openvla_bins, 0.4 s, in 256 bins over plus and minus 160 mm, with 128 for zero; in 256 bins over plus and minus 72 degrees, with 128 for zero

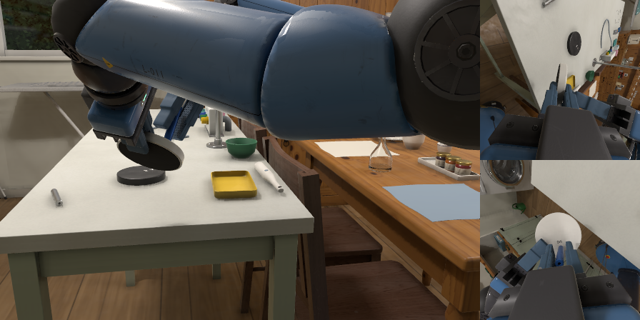R -104 -51 628, -43 87 -26, 53 48 70, 23. L -141 -31 587, -3 43 90, 22 -88 42, 15. Camera 266, 0 -97 -26

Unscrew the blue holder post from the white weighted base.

130 129 129 109 204 91 63 128 128 128 128 128 128 0
